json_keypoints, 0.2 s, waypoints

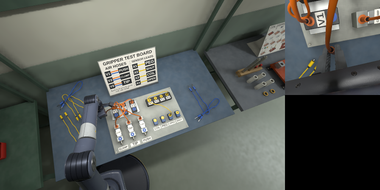R 531 -123 129, -7 -10 -99, -99 -11 8, 13. Base. Camera 210 -249 1086, 35 -16 -92, -34 -94 3
{"arm": {"points": [539.3, -111.0, 247.6, 546.8, -121.0, 127.2, 514.5, -124.6, 129.9]}, "base": [0.0, 0.0, 0.000]}

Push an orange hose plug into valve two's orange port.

{"arm": {"points": [581.9, -124.5, 319.4, 577.3, -169.9, 208.0, 557.8, -165.9, 209.0]}, "base": [0.1, 1.0, 0.000]}
